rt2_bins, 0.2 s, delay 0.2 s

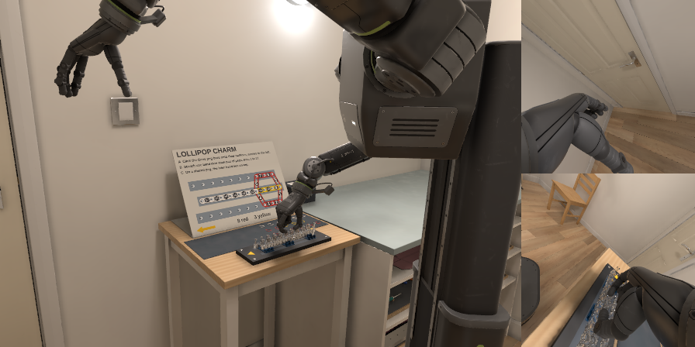R 225 -307 56, 0 0 -100, 77 64 0, 14, tips 14 21 91, 15 57 93, 5 37 54, -8 36 49, -18 34 44. L 568 70 461, 0 0 -100, -100 0 0, 81, tips 13 10 103, 18 -89 104, 3 -89 105, -11 -90 102, -24 -88 86. Base. Camera 238 682 466, 7 -97 -23, -100 -8 1

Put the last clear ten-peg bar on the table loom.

0 128 128 124 128 126 126 255 128 128 128 128 128 128 128 128 128 128 128 128 128 128 128 128 128 128 128 128 128 0 128 128 128 128 128 128 128 128 128 128 128 128 128 128 128 128 128 128
